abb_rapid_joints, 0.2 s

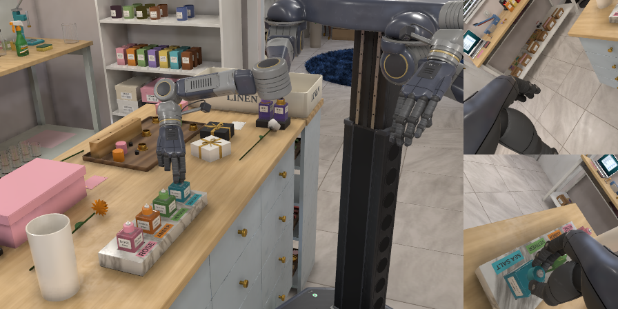R joints -33 82 100 85 -47 -92 -114, 538 -178 106, 4 -1 -100, 55 84 1, 16, tips 15 31 125, 23 62 125, 7 62 126, -10 43 56, -22 41 51. L joints 92 79 -42 113 87 -102 13, 356 401 350, 0 0 -100, -100 0 0, 96, tips 15 12 123, 21 -106 124, 4 -106 125, -13 -107 122, -28 -104 102. Torso joints 687. Base. Camera 1259 902 737, -59 -70 -40, -75 66 -3
T_ROB_R: MoveAbsJ [-33.1,81.7,100.3,85.1,-46.7,-91.6,-114.1], vmax, fine, tool0;
T_ROB_R: g_MoveTo 16.4;
T_ROB_R: Set_thumb [14.7,30.6,124.6];
T_ROB_R: Set_index [23.4,62.0,125.2];
T_ROB_R: Set_middle [6.6,62.1,126.0];
T_ROB_R: Set_ring [-10.2,42.7,56.3];
T_ROB_R: Set_little [-21.8,41.5,51.3];
T_ROB_L: MoveAbsJ [92.4,79.4,-42.3,112.5,87.5,-102.2,13.3], vmax, fine, tool0;
T_ROB_L: g_MoveTo 96.0;
T_ROB_L: Set_thumb [15.1,12.0,123.1];
T_ROB_L: Set_index [21.1,-105.7,124.2];
T_ROB_L: Set_middle [4.0,-106.2,125.3];
T_ROB_L: Set_ring [-12.5,-106.9,121.5];
T_ROB_L: Set_little [-28.1,-104.4,102.2];
Set_torso [686.8];
Set_base [0.0,0.0,0.0];

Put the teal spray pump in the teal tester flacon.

T_ROB_R: MoveAbsJ [-39.4,83.4,103.5,92.7,-44.3,-79.9,-102.2], vmax, fine, tool0;
T_ROB_R: g_MoveTo 1.5;
T_ROB_R: Set_thumb [16.8,50.9,117.7];
T_ROB_R: Set_index [21.9,52.6,122.2];
T_ROB_R: Set_middle [6.0,52.3,121.8];
T_ROB_R: Set_ring [-10.3,43.0,56.1];
T_ROB_R: Set_little [-21.4,41.5,51.3];
T_ROB_L: MoveAbsJ [92.4,79.3,-42.4,112.5,87.4,-102.2,13.2], vmax, fine, tool0;
